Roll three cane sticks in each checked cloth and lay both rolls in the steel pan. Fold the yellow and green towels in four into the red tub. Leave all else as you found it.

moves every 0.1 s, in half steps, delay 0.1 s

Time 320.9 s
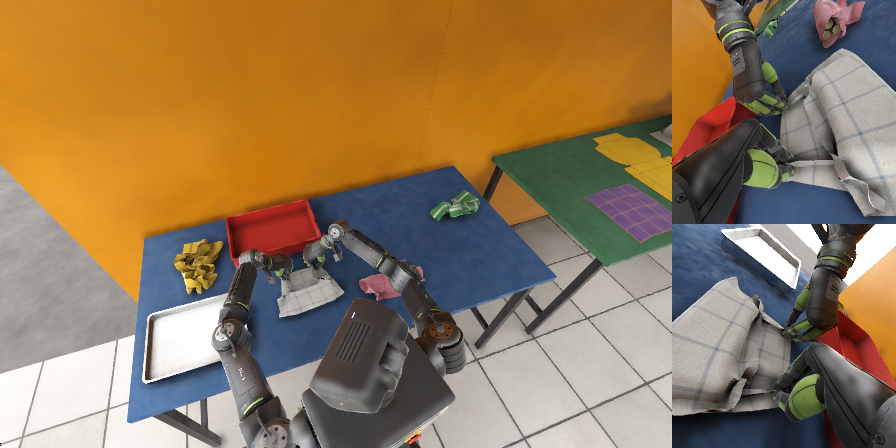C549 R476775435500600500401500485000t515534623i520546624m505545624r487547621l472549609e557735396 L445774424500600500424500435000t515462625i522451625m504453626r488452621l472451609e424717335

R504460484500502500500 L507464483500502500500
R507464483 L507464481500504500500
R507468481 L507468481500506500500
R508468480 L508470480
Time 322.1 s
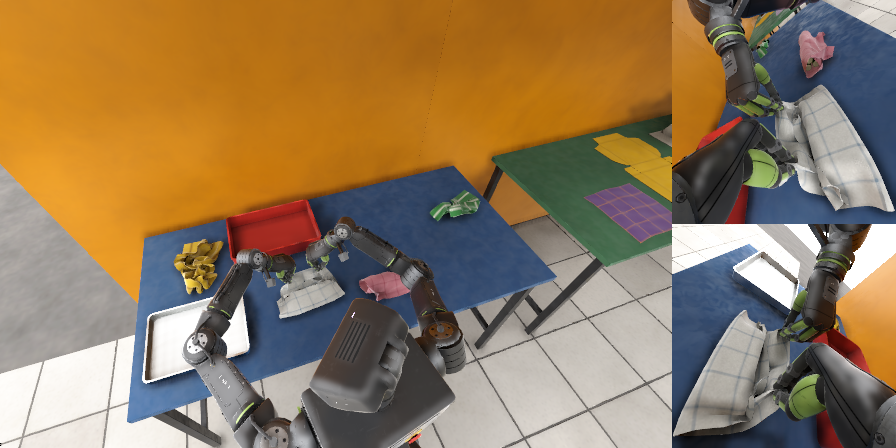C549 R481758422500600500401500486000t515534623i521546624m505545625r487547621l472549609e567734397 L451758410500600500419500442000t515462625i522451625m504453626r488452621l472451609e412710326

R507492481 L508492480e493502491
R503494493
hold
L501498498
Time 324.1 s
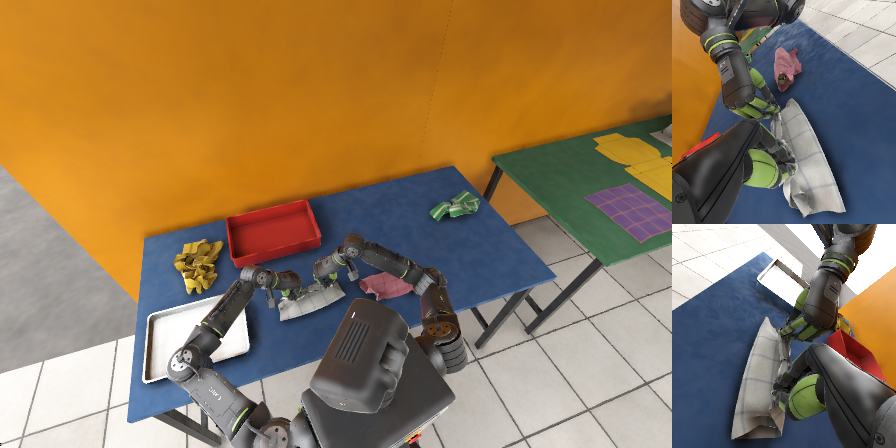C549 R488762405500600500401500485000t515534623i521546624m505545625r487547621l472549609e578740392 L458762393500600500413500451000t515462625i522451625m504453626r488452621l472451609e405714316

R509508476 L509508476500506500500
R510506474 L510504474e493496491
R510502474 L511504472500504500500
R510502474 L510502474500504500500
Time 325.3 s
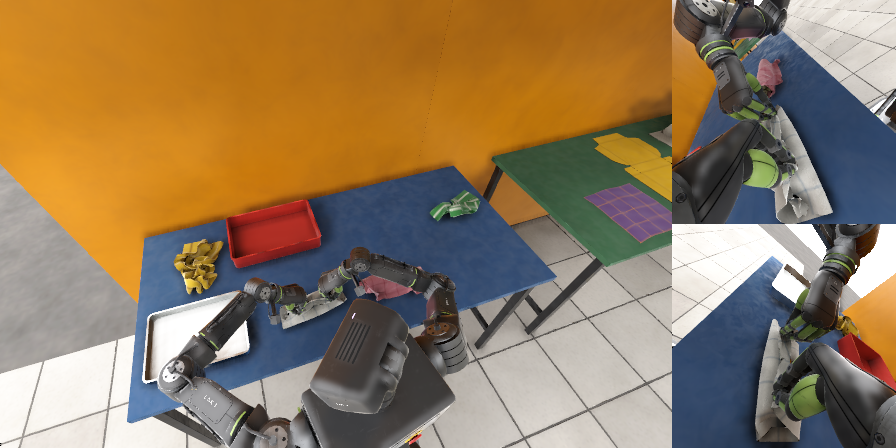C549 R492765394500600500401500485000t515534623i521546624m505545625r487547621l472549609e585743389 L462764382500600500410500457000t515462625i522451625m504453626r488452621l472451609e401715311

hold
hold
R502496494 L502498494
R502498490 L504500491
R506498485 L503500486500502500500
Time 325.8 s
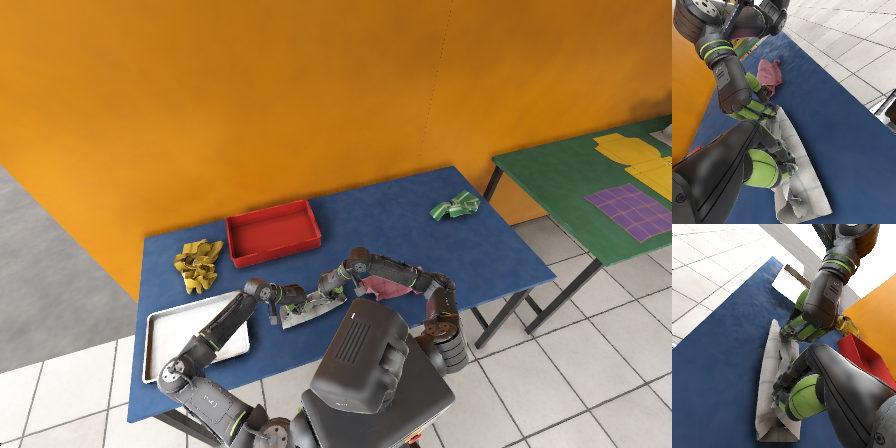C549 R493765393500600500401500485000t515534623i521546624m505545625r487547621l472549609e585743389 L463764382500600500410500457000t515462625i522451625m504453626r488452621l472451609e401715310

R507500483 L505500483
R507500481 L507500481500502500500
R507500481501500498500 L507502481
R507500483 L507502483500502500500
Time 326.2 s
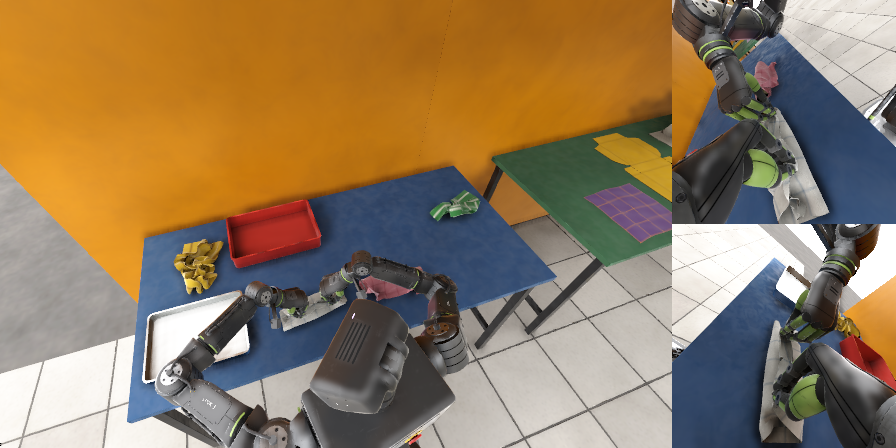C549 R494765390500600500401500485000t515534623i521546624m505545625r487547621l472549609e586743389 L464765379500600500409500458000t515462625i522451625m504453626r488452621l472451609e400715309

R505500483 L507502483
R507502481 L507502481
R507502481 L507502481
R507502481 L507502483
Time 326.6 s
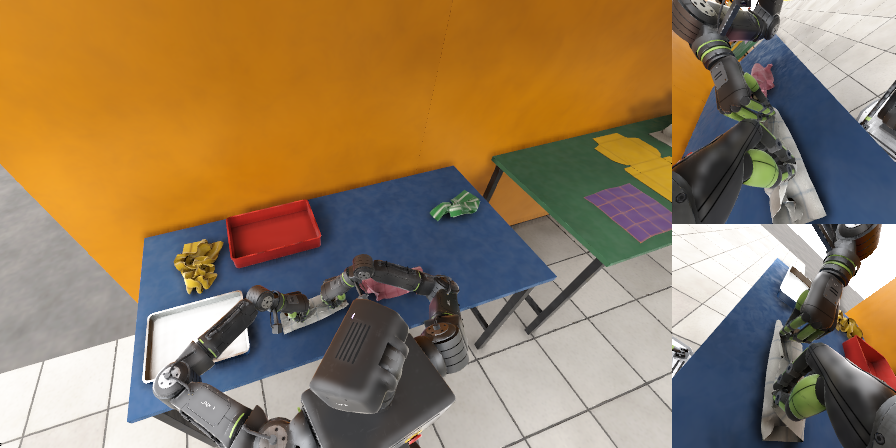C549 R495766386500600500401500485000t515534623i521546624m505545625r487547621l472549609e588744388 L465766375500600500409500459000t515462625i522451625m504453626r488452621l472451609e399716307

R507504483 L507502483
R506504485 L506502485
R505502487 L505502487
R504502489 L502500490e497494497
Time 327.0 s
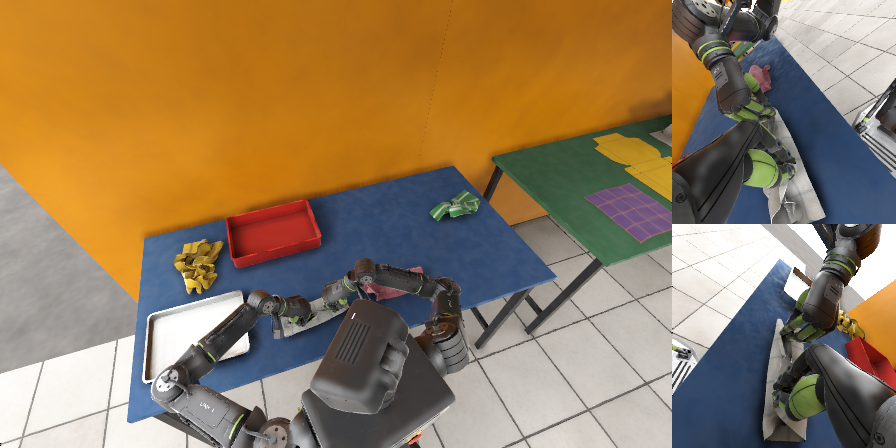C549 R496767384500600500401500485000t515534623i521546624m505545625r487547621l472549609e589744387 L466766372500600500409500459000t515462625i522451625m504453626r488452621l472451609e399716306

R503502493 L503500493
hold
hold
R501498498
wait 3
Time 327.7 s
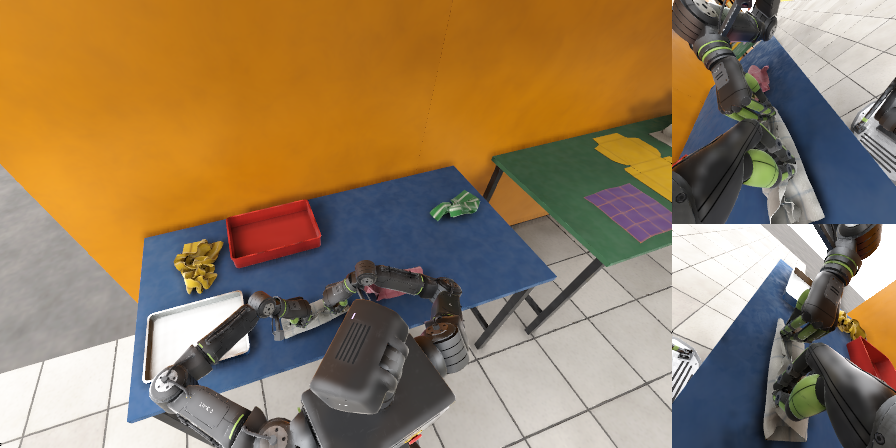C549 R497767383501600500401501485000t515534623i521546624m505545625r487547621l472549609e590745386 L467767371500600500409500459000t515462625i522451625m504453626r488452621l472451609e398715305

hold
L501500498
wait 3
Rt502520493i499490495m499498498r500503501l499503501 L501498496t503472488i497511495m500504497r499498501l499497501
R503498497t501504498i501510502m499512501r499513502l497511502 Lt501492496i499495501m499489501r499491501l497488502
R504498495t500485501i501529503m498532503r498528502l498524502 L500498494t500516500i500476502m500475501r499473502l498475501
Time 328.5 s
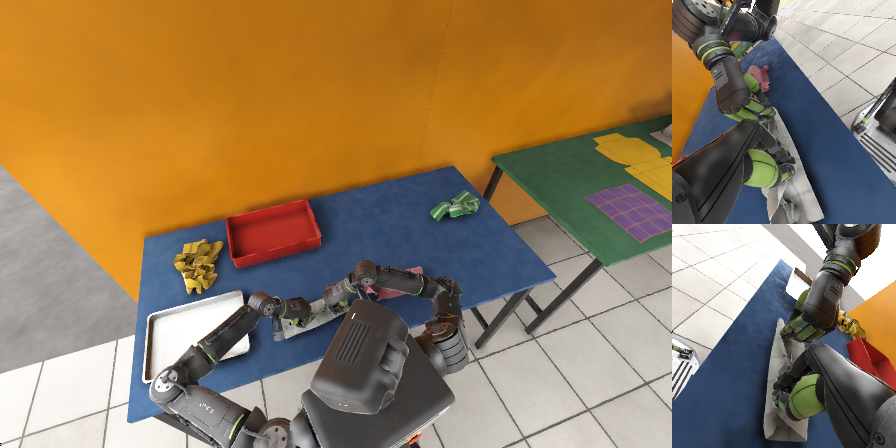C549 R497767383501600500401501485000t515535623i521546624m505546624r487548622l472550610e590745386 L467767371500600500409500459000t514462625i521451625m504453625r487452622l472450610e398715305

R505498493t500477502i500534502m500532501r500526500l501530499 L498498493t501526500i501472501m500473501r500471500l500474500
R505498493t499476503i499526500r501517499 L498500493t501529500i500475499m501480499r501480500
R504498495t500488501i499512498m500510498r502509498 L500498494t500516499i500486498m500487499r501491499l501490499
R504498495i500503499r501506499l501505499 L501498492t500505499i500494499r501495499l502493499
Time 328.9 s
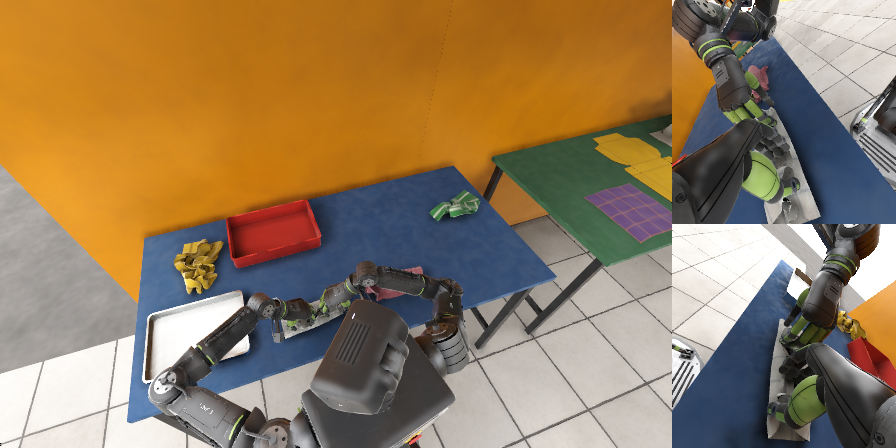C549 R498767382501600500401501485049t515515625i521579626m504578626r487575622l472580610e591745386 L466767370500600500409500459046t515485625i521423626m504426626r487423622l471423610e398715304

R504498495 L501498492r500496499
R504500495l500501500 L500500494t500499500l501497499
R504500495 L498498493
R504498495 L498498493
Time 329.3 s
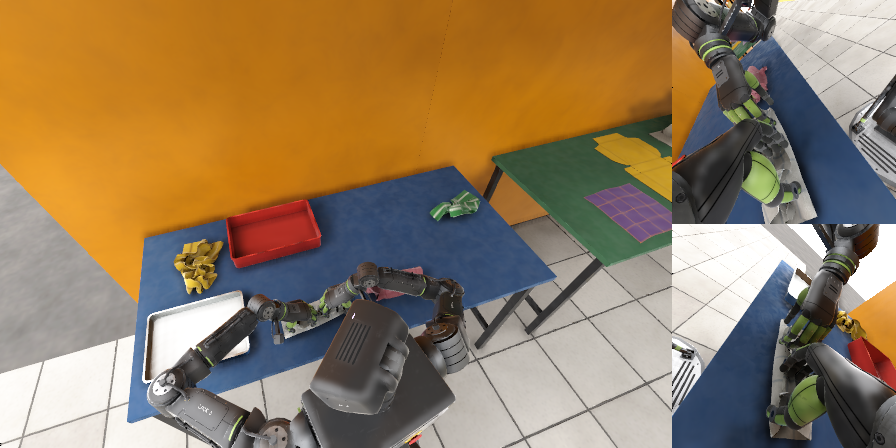C549 R498767381501600500401500485052t515513625i521581626m504580625r487580621l472583609e591745386 L467767369500600500409500459053t515487624i521419626m504420625r488419621l473417609e397715303

R504498495
R503498497 L501498496
L501498496
hold
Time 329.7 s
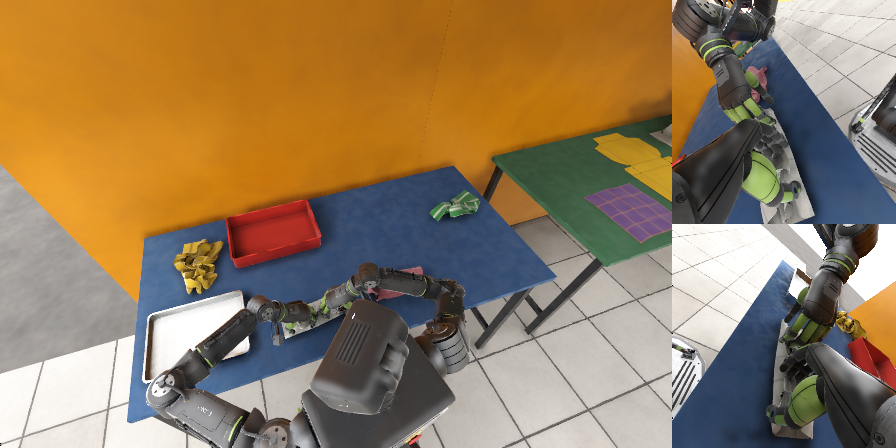C549 R499767380501600500401501485052t515513625i521581626m504580625r487580621l472583609e592744385 L466767368500600500409500459052t515487624i521419626m504420625r487419621l472417609e397715303

R501498498
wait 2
R505494493 L500494494
R509488488 L499490487
R514480486 L499484480
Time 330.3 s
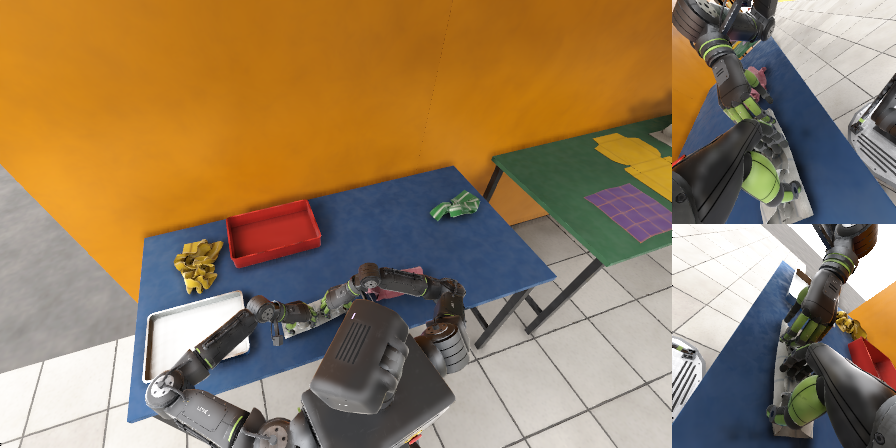C549 R500767380501600500401501485052t515513625i521581626m504580625r487580621l472583609e593744385 L466767367500600500409500459052t515487624i521419626m504420625r487419621l472417609e397715302

R518474488 L499478480
R518472492500504500500 L496472483500498500500
R517470500500508500500 L495470492500494500500
R515468506500510500500 L493470495500490500500
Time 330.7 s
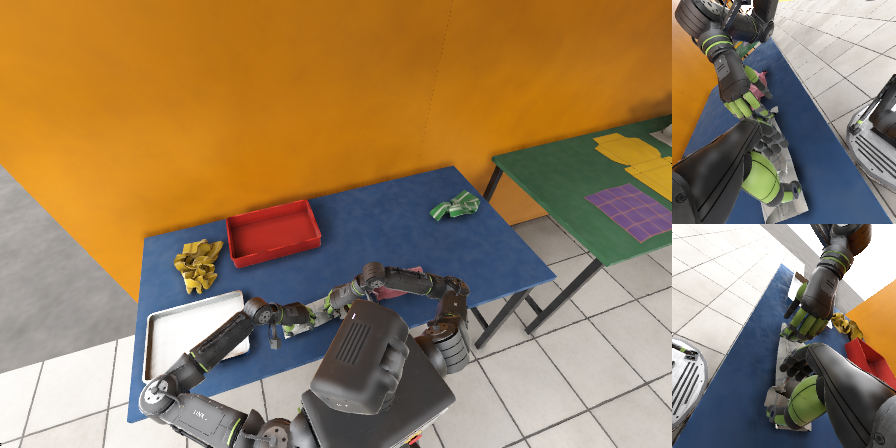C549 R503761378500600500401500487052t515513625i521581626m504580625r487580621l472583609e595742386 L466762364500600500409500458052t515487624i521419626m504420625r487419621l472417609e395713299

R514468508500510500500 L492468499500490500500
R513470511500510500500 L493468502500490500500
R509470514500510500500 L495470502500490500500
R508474514500508500500 L496474505500492500500
